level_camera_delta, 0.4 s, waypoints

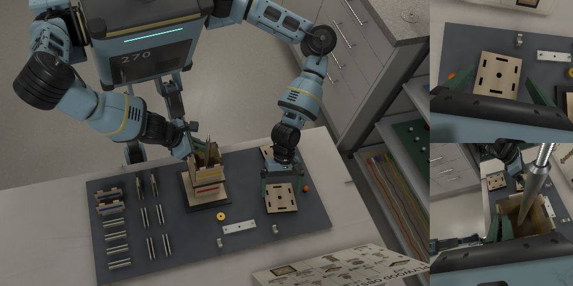R 31 1023 630, 69 70 19, 27 0 -96, 5. L 301 1184 563, 5 84 -54, -99 -1 -11, 110. Base. Camera 1250, 6 84 53, 100 -7 0

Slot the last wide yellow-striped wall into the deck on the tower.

R500500500500500500511 L502525498500499499500 B500500500
